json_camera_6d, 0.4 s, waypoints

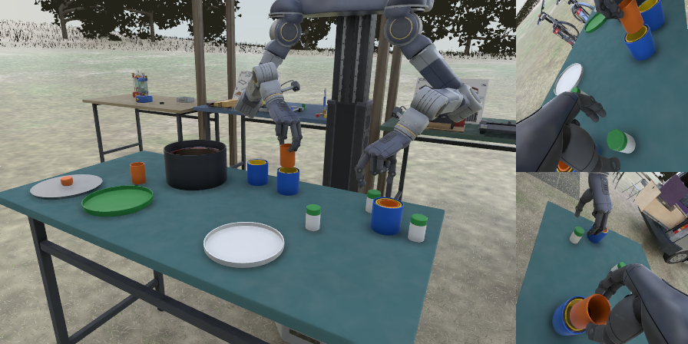R 93 -82 1090, 0 95 32, 51 27 -81, 41, tips 15 15 124, 24 72 126, 6 72 126, -10 42 56, -22 42 51. L 324 20 969, 0 95 32, 99 -5 14, 64, tips 15 -7 125, 24 -86 125, 6 -86 125, -10 -41 66, -22 -39 59. Base. Camera 426, 0 -95 -32
{"right": {"position": [0.093, -0.082, 1.090], "rotation": [0.859, -0.165, 0.485, 0.513, 0.274, -0.814], "gripper": 0.041, "thumb": [0.015, 0.015, 0.124], "index": [0.024, 0.072, 0.126], "middle": [0.006, 0.072, 0.126], "ring": [-0.010, 0.042, 0.056], "little": [-0.022, 0.042, 0.051]}, "left": {"position": [0.324, 0.020, 0.969], "rotation": [-0.145, -0.318, 0.937, 0.989, -0.046, 0.138], "gripper": 0.064, "thumb": [0.015, -0.007, 0.125], "index": [0.024, -0.086, 0.125], "middle": [0.006, -0.086, 0.125], "ring": [-0.010, -0.041, 0.066], "little": [-0.022, -0.039, 0.059]}, "base": [0.000, 0.000, 0.000]}

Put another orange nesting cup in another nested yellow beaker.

{"right": {"position": [0.098, -0.058, 1.095], "rotation": [0.858, -0.135, 0.495, 0.512, 0.271, -0.815], "gripper": 0.026, "thumb": [0.016, 0.033, 0.121], "index": [0.023, 0.063, 0.124], "middle": [0.006, 0.062, 0.123], "ring": [-0.010, 0.042, 0.056], "little": [-0.021, 0.041, 0.051]}, "left": {"position": [0.324, 0.020, 0.969], "rotation": [-0.146, -0.317, 0.937, 0.989, -0.046, 0.138], "gripper": 0.064, "thumb": [0.015, -0.007, 0.124], "index": [0.024, -0.086, 0.125], "middle": [0.006, -0.086, 0.125], "ring": [-0.010, -0.041, 0.066], "little": [-0.021, -0.039, 0.060]}, "base": [0.000, 0.000, 0.000]}
